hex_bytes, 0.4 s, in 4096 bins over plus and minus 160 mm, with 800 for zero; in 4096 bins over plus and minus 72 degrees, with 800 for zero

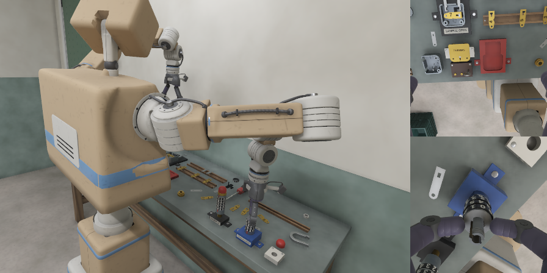R 186 494 668, 0 100 0, -17 0 -99, 23, tips 0 -21 129, 0 18 130. L -139 242 1135, 0 100 0, 71 0 -70, 126, tips 0 75 146, 0 -74 147. Base. Camera 569, 2 32 95, 100 -7 0

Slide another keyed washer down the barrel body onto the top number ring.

800800800800800800D0E8007C381780084981B800800800800800800000800800800800800800800800800
